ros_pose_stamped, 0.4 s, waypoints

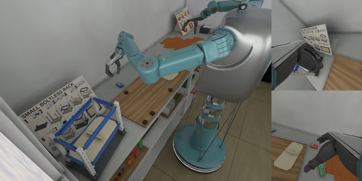R 411 -303 354, 8 39 -92, 99 -15 2, 96, tips 15 -12 123, 21 106 124, 4 106 125. L 521 432 300, -5 -5 -100, -41 -91 7, 25, tips 15 -27 125, 21 -66 125, 4 -67 125. Base. Camera -125 920 835, 53 -54 -65, -75 -66 -6
right_pose: {position: {x: 0.4114, y: -0.3034, z: 0.3535}, orientation: {x: -0.742, y: -0.639, z: -0.161, w: 0.127}}
right_gripper: {position: 0.0960}
right_thumb: {thumb_x: 0.0151, thumb_y: -0.0120, thumb_z: 0.1231}
right_index: {index_x: 0.0212, index_y: 0.1056, index_z: 0.1243}
right_middle: {middle_x: 0.0041, middle_y: 0.1063, middle_z: 0.1253}
left_pose: {position: {x: 0.5208, y: 0.4319, z: 0.3004}, orientation: {x: 0.976, y: -0.213, z: -0.020, w: 0.031}}
left_gripper: {position: 0.0246}
left_thumb: {thumb_x: 0.0149, thumb_y: -0.0270, thumb_z: 0.1246}
left_index: {index_x: 0.0208, index_y: -0.0663, index_z: 0.1252}
left_middle: {middle_x: 0.0041, middle_y: -0.0668, middle_z: 0.1249}
base: {forward: 0.0000, left: 0.0000, turn_left: 0.000}

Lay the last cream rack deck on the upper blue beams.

right_pose: {position: {x: 0.4119, y: -0.3011, z: 0.3543}, orientation: {x: -0.742, y: -0.639, z: -0.160, w: 0.126}}
right_thumb: {thumb_x: 0.0150, thumb_y: -0.0120, thumb_z: 0.1231}
left_pose: {position: {x: 0.5214, y: 0.4351, z: 0.2998}, orientation: {x: 0.976, y: -0.212, z: -0.020, w: 0.033}}
left_gripper: {position: 0.0244}
left_thumb: {thumb_x: 0.0156, thumb_y: -0.0272, thumb_z: 0.1246}
left_index: {index_x: 0.0209, index_y: -0.0667, index_z: 0.1252}
left_middle: {middle_x: 0.0041, middle_y: -0.0677, middle_z: 0.1250}
base: {forward: -0.0011, left: -0.0207, turn_left: -0.037}
